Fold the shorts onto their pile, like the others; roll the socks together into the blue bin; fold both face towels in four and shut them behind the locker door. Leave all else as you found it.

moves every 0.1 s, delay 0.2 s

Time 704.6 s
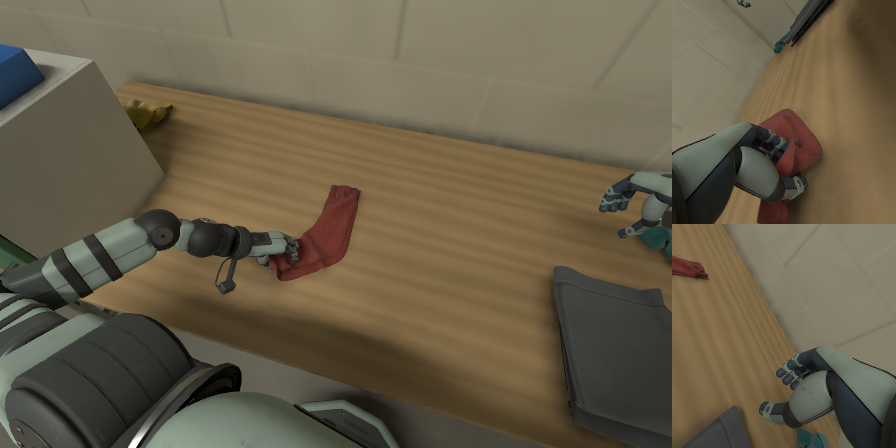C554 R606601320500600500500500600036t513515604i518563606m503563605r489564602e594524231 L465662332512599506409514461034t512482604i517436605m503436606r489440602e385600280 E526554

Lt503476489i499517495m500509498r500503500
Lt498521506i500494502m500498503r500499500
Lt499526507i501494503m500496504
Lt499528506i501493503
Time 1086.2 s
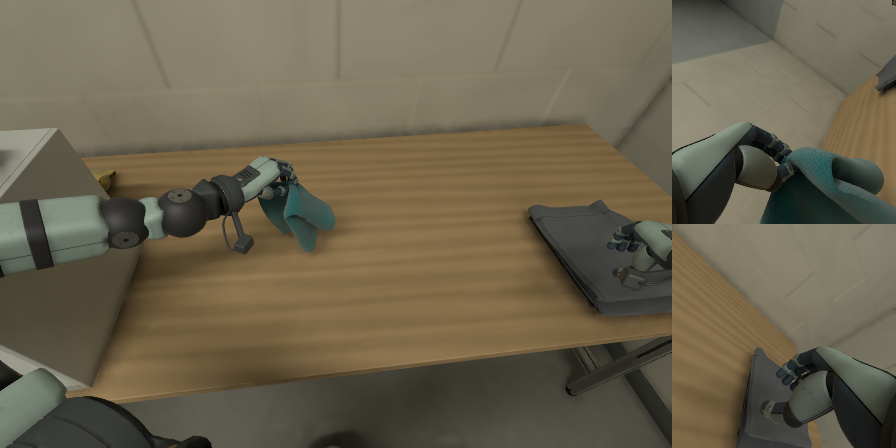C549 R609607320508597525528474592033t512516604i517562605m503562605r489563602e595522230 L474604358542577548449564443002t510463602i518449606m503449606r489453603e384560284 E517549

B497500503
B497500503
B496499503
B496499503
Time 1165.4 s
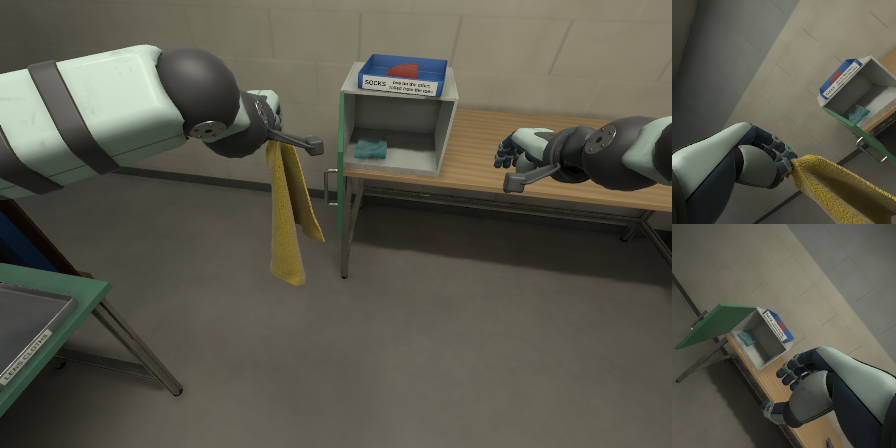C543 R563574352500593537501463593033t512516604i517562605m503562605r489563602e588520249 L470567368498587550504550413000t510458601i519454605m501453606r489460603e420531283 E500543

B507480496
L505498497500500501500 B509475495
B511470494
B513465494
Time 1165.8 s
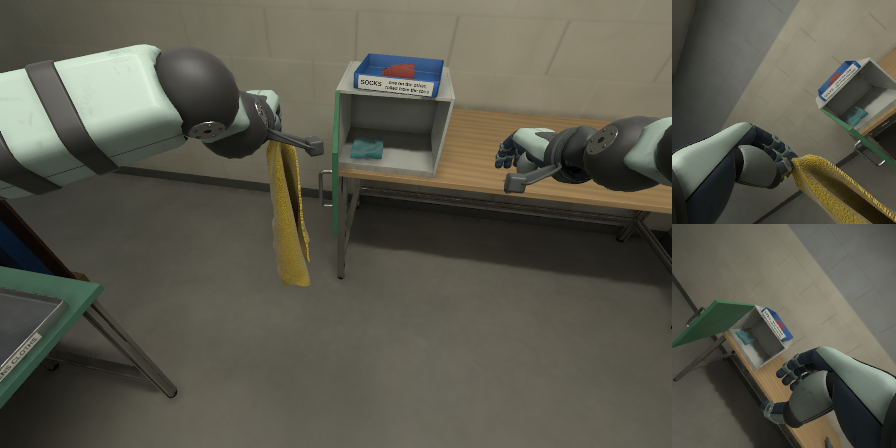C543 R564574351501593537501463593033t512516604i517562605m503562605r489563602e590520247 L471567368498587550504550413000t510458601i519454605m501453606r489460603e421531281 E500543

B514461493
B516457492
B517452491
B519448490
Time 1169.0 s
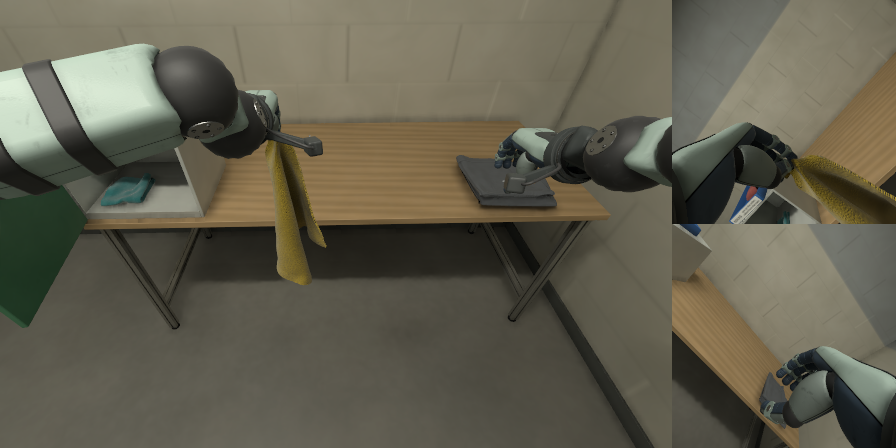C543 R563574351500593537501463593033t512516604i517562605m503562605r489563602e587519247 L470567367497587550504550413000t510458601i519454605m501453606r489460603e419531281 E500543

B515498500
B519497500
B524497500
B527497500
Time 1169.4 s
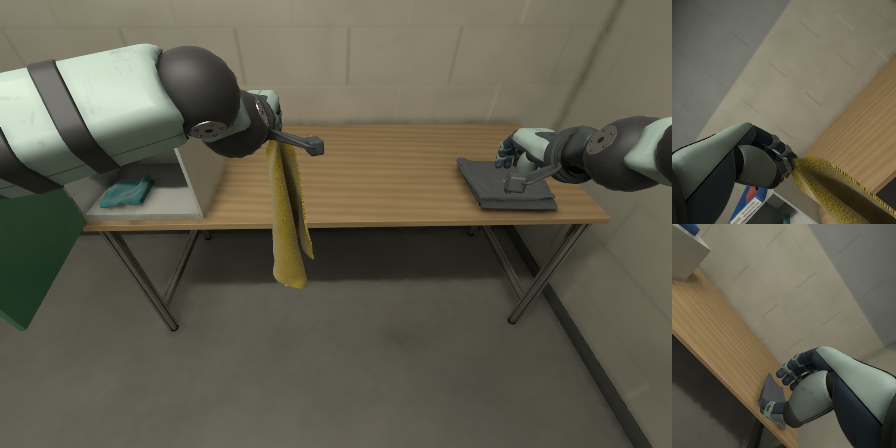C543 R563574352500593537501463593033t512516604i517562605m503562605r489563602e589520249 L470567368498587550504550413000t510458601i519454605m501453606r489460603e421531283 E500543

B531496500
B534496500
B538495499
B541495499
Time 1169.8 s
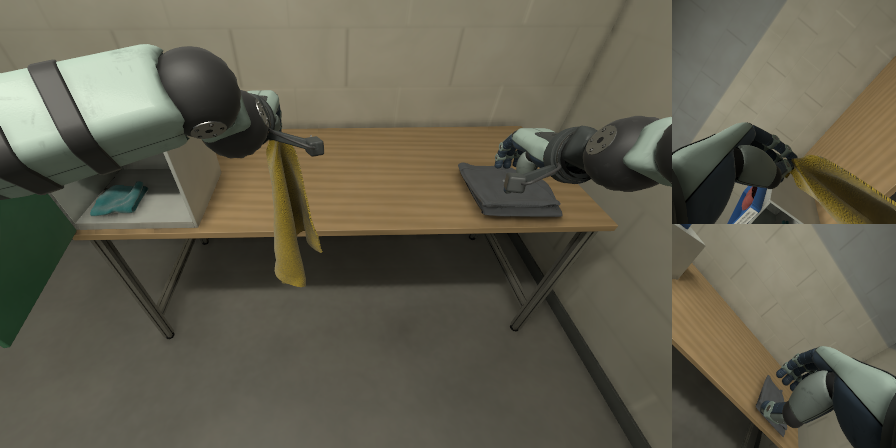C543 R563574352500593537501463593033t512516604i517562605m503562605r489563602e588520247 L470567368498587550504550413000t510458601i519454605m501453606r489460603e420531282 E500543

B544494500
B546494500
B549494500
B551494500
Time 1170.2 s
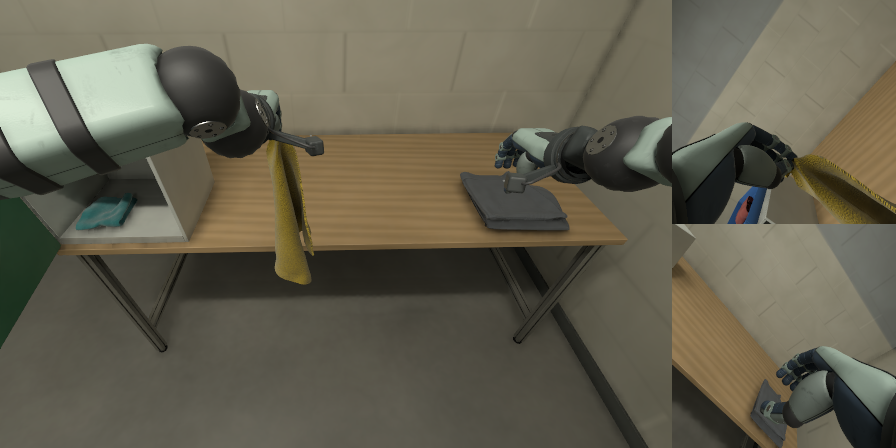C543 R563574352500593537501463593033t512516604i517562605m503562605r489563602e588520248 L470567368498587550504550413000t510458601i519454605m501453606r489460603e420531282 E500543

B553494500
B554493499
B555493499
B556493500
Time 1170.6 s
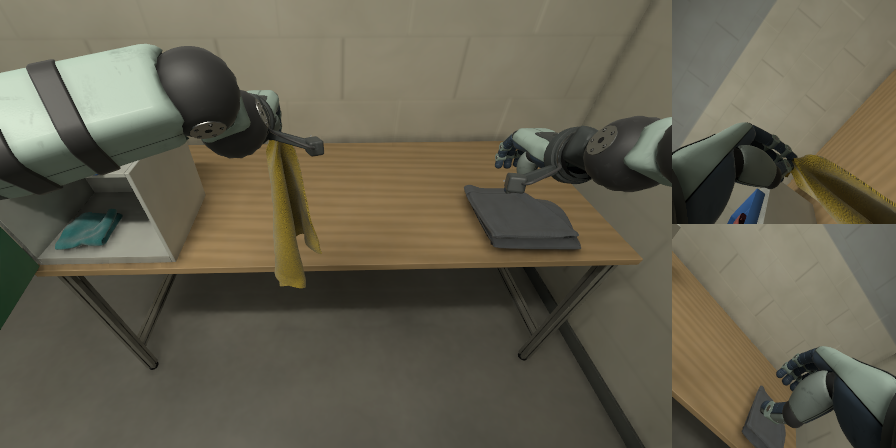C543 R563574352500593537501463593033t512516604i517562605m503562605r489563602e589520250 L470567368498587550504550413000t510458601i519454605m501453606r489460603e421531285 E500543

B557493500
B558492500
B557493499
B556493499
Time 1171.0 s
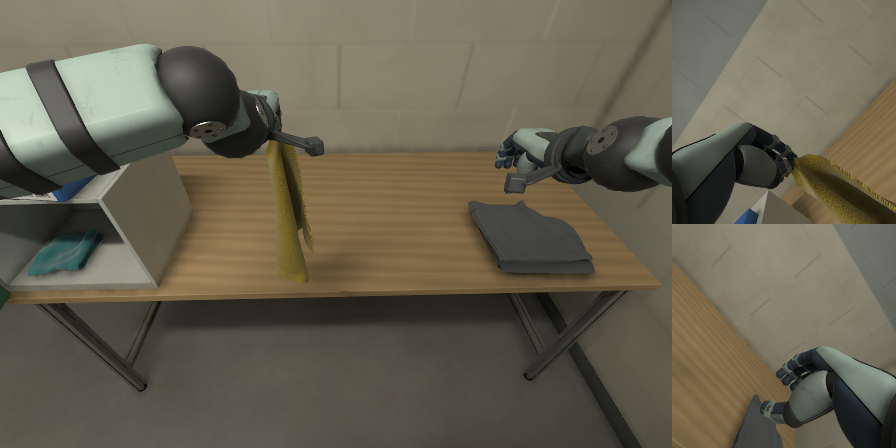C543 R563574351500593537501463593033t512516604i517562605m503562605r489563602e588520247 L470567368498587550504550413000t510458601i519454605m501453606r489460603e420531281 E500543

B555493500
B555493500
B553494500
B551494499
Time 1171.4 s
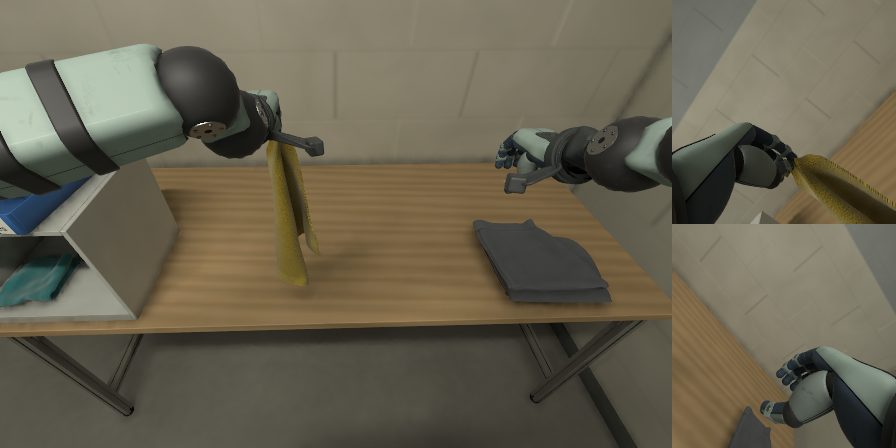C543 R563574351500593537501463593033t512516604i517562605m503562605r489563602e589520250 L470567367498587550504550413000t510458601i519454605m501453606r489460603e420531284 E500543

B549494500
B547494500
B545494500
B542494499
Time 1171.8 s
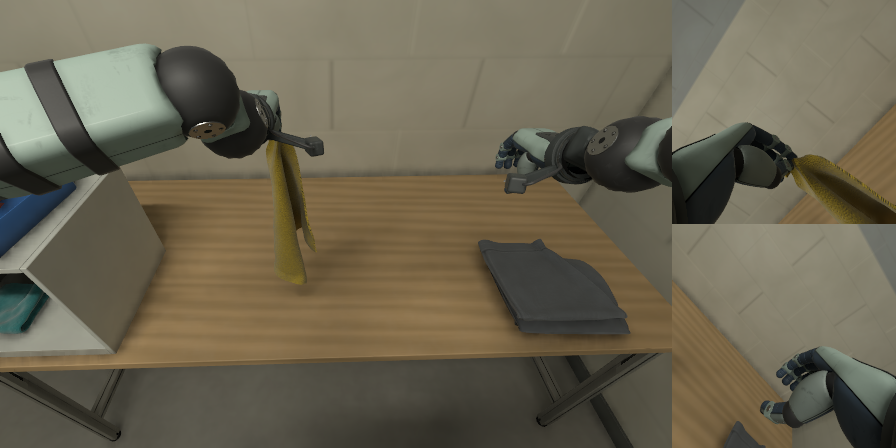C543 R563574351500593537501463593033t512516604i517562605m503562605r489563602e589520246 L470567367498587550504550413000t510458601i519454605m501453606r489460603e420531281 E500543

B538495500
B535496500
B531496500
B528497500
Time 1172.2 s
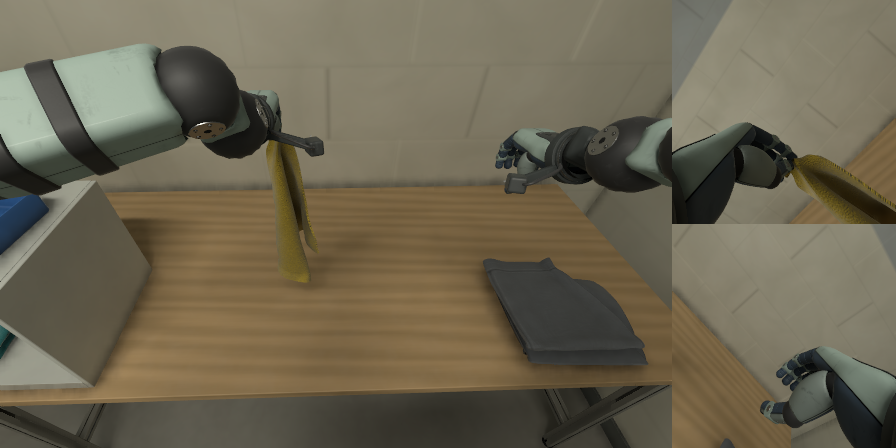C543 R563574351500593537501463593033t512516604i517562605m503562605r489563602e588520246 L470567367498587550504550413000t510458601i519454605m501453606r489460603e420531280 E500543

B524497500
B520497499
B515498500
B511499500
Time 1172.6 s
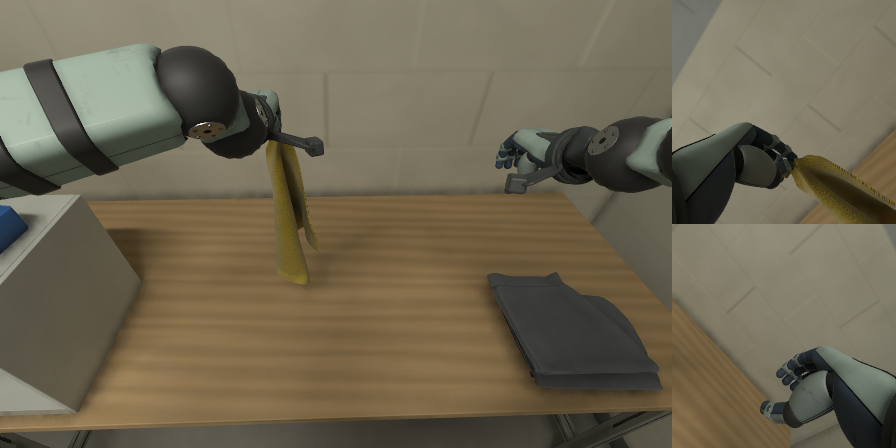C543 R563574351500593537501463593033t512516604i517562605m503562605r489563602e589520246 L470567367498587550504550413000t510458601i519454605m501453606r489460603e420531281 E500543

B507499500
hold
hold
hold
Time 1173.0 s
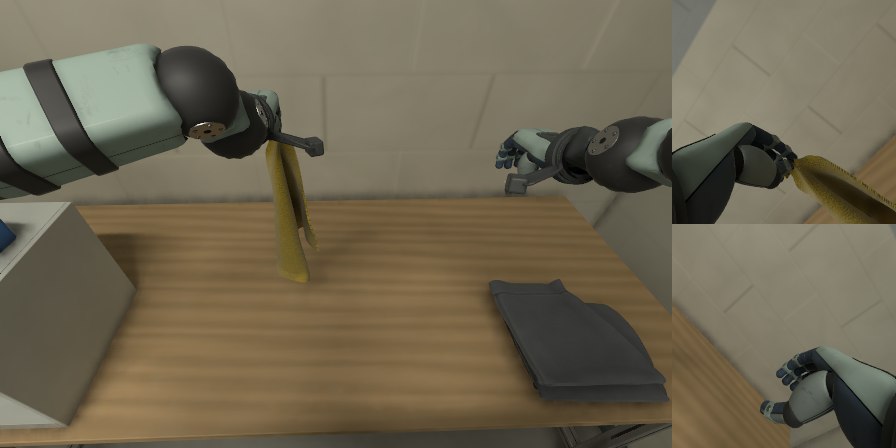C543 R563574351500593537501463593033t512516604i517562605m503562605r489563602e588520246 L470567367498587550504550413000t510458601i519454605m501453606r489460603e420531280 E500543

hold
hold
R497505501500499502500
R495509501500497504500
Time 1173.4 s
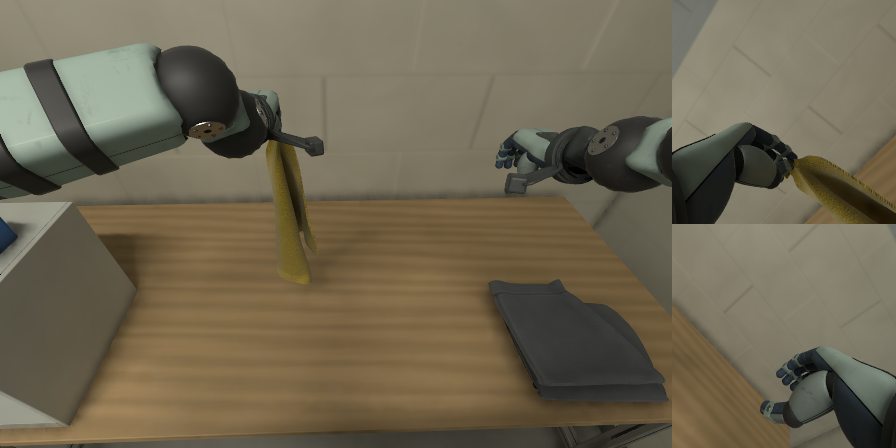C543 R563574351500593537501463593033t512516604i517562605m503562605r489563602e589520247 L470567368498587550504550413000t510458601i519454605m501453606r489460603e420531282 E500543

R492515501499496507500
R490519502499495510500
R487523503499493511500
R485525504499493512500
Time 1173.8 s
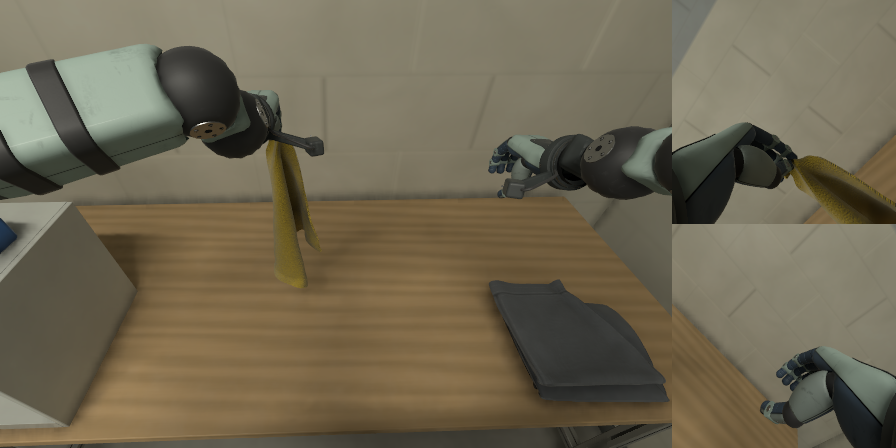C543 R561578352493593536500464593033t512516604i517562605m503562605r489563602e591522249 L470567368498587550504550413000t510458601i519454605m501453606r489460603e420531281 E500543

R484526505499493513500
R483526505499493513500
R482525504499492513500
R481525503499492513500
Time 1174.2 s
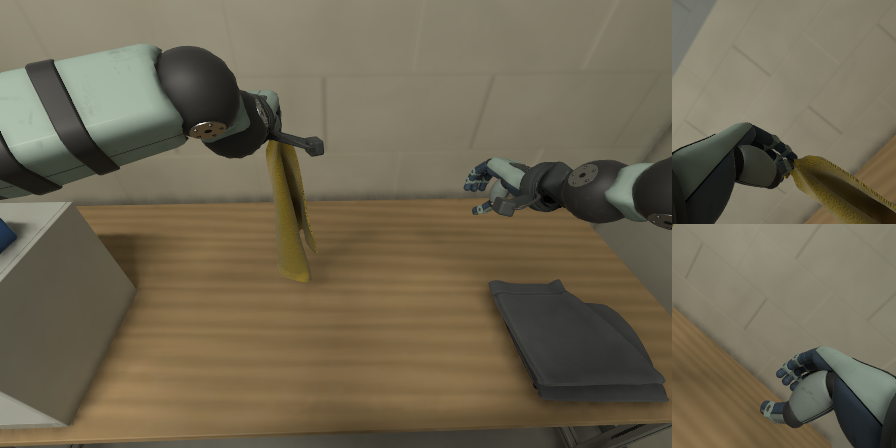C543 R555589354473591533497465594033t512516604i517562605m503562605r489563602e598531255 L470567368498587550504550413000t510458601i519454605m501453606r489460603e420531281 E500543

R481525503498493512500
R480525503498493512500
R479525504497493513500
R478526504496494513500
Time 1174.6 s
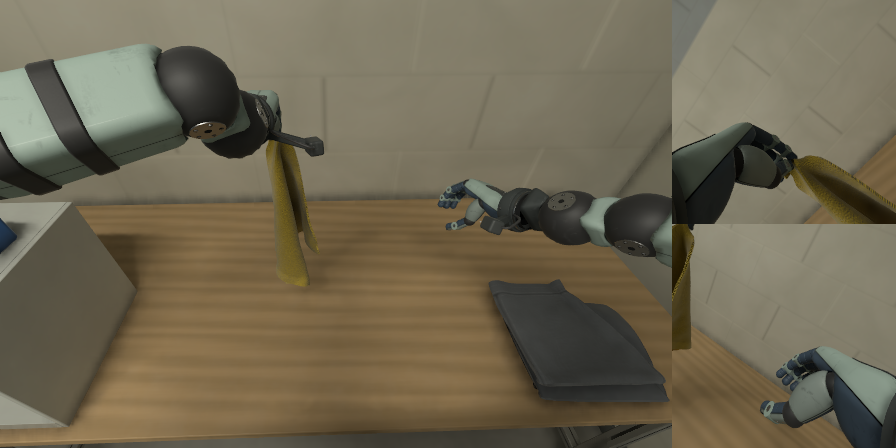C543 R546600356453584527493466594033t512516604i517562605m503562605r489563602e602540263 L470567367498587550504550413000t510458601i519454605m501453606r489460603e420531281 E500543

R477525504496494512500
R476525504496494512500
R475525503496494513500
R475524503496494513500
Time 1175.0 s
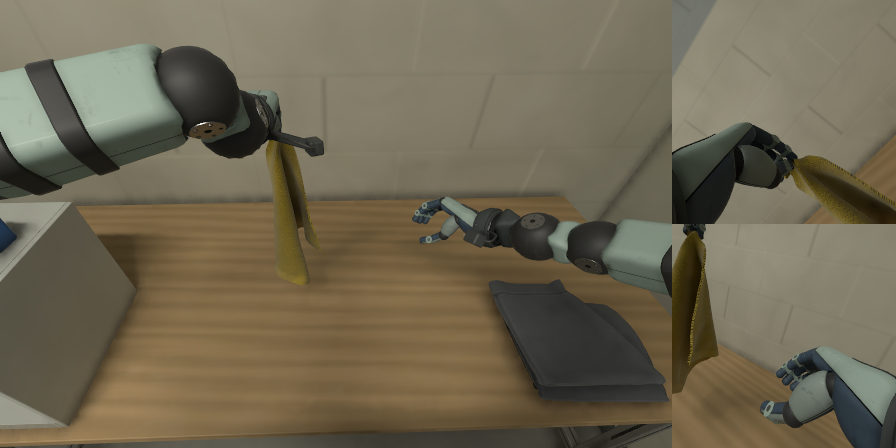C543 R537611358436575517489470595033t512516604i517562605m503562605r489563602e601551273 L470567367498587550504550413000t510458601i519454605m501453606r489460603e420531281 E500543

R476522503497494512500
R478520502497495510500
R483515501498496508500
R487510501499497506500
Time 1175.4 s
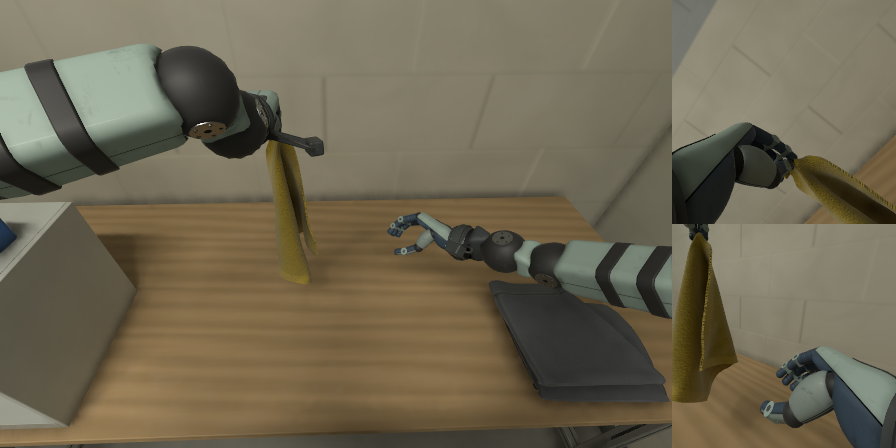C543 R526622360422562506486473595033t512516604i517562605m503562605r489563602e597563283 L470567367498587550504550413000t510458601i519454605m501453606r489460603e420531281 E500543

R493505499
hold
R500499499
hold
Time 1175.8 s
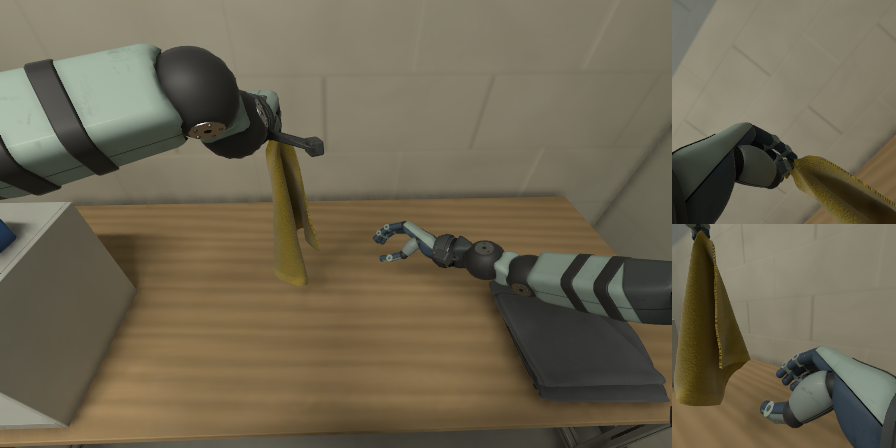C543 R520627361417555501483474595033t512516604i517562605m503562605r489563602e594570287 L470567367498587550504550413000t510458601i519454605m501453606r489460603e420531281 E500543

hold
hold
hold
R499499498
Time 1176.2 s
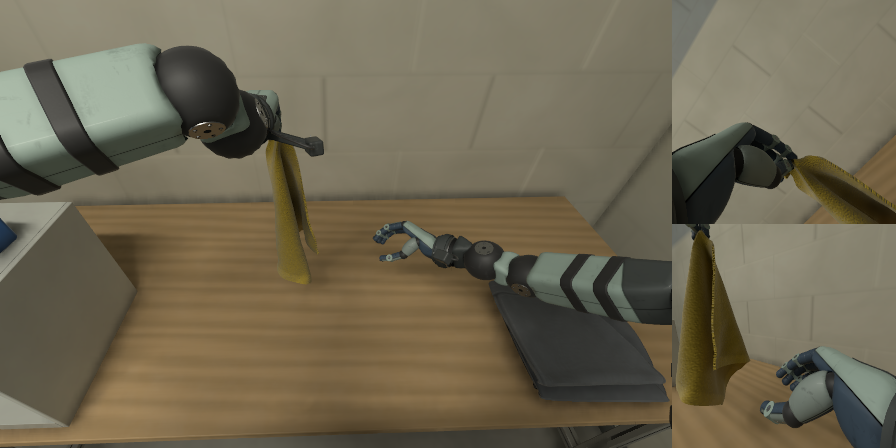C543 R520627361417555501484474595033t512516604i517562605m503562605r489563602e594570287 L470567367498587550504550413000t510458601i519454605m501453606r489460603e420531281 E500543

hold
hold
hold
hold
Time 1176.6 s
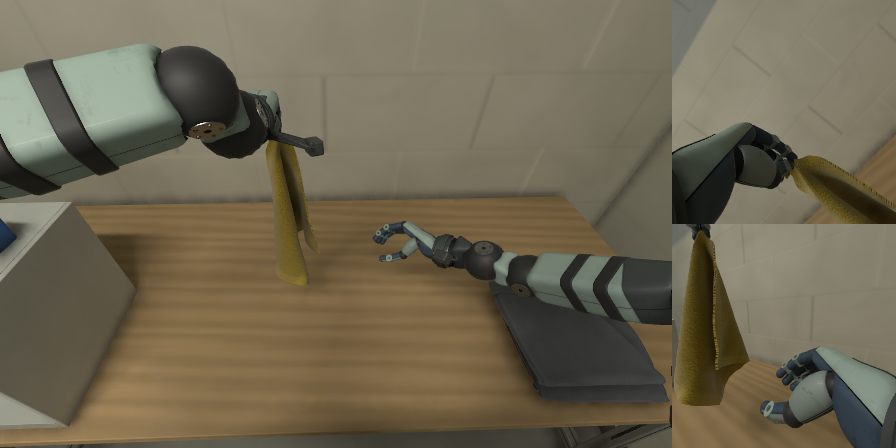C543 R520627361417555501484474595033t512516604i517562605m503562605r489563602e594570287 L470567367498587550504550413000t510458601i519454605m501453606r489460603e420531281 E500543

hold
hold
hold
hold
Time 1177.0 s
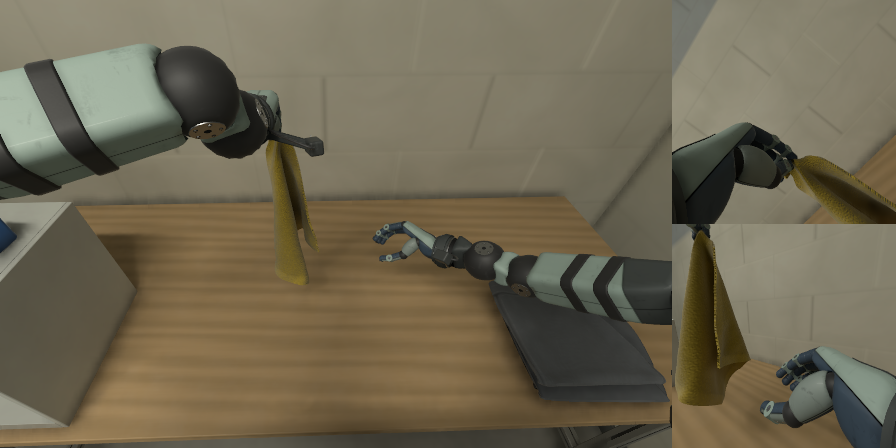C543 R520627361417555501484474595033t512516604i517562605m503562605r489563602e594570287 L470567367498587550504550413000t510458601i519454605m501453606r489460603e420531281 E500543

hold
hold
hold
hold
